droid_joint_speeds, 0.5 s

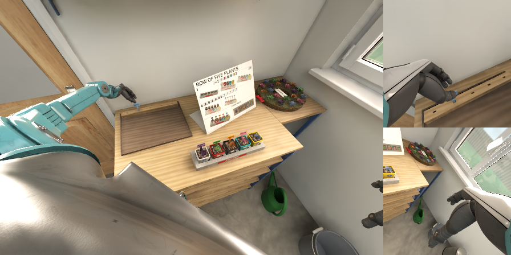R joints 25 50 -16 144 35 -113 61, 369 -291 293, 0 0 -100, 95 -31 0, 96, tips 15 -12 123, 21 106 124, 4 106 125. L joints 6 64 -7 59 78 -30 28, 446 661 125, 36 -30 -88, -64 -77 1, 19, tips 15 -30 124, 21 -64 126, 4 -64 125. Torso joints 466. Base. Head 32 52. Camera 90 40 656, 53 33 -78, 53 -85 0

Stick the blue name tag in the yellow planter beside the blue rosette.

[0.00, 0.00, 0.00, 0.00, 0.00, 0.00, 0.00, 0.00, 0.000, 0.000, 0.000, 0.000, 0.000, 0.000, 0.000, 0.000, 0.000, 0.12, -0.16, -0.01, -0.23, 0.10, 0.05, -0.33, 0.79, 0.000, 0.000, 0.000, 0.000, 0.000, 0.000, 0.000, 0.000, 0.000, 0.000, 0.000, 0.000, 0.000, 0.00, 0.00]
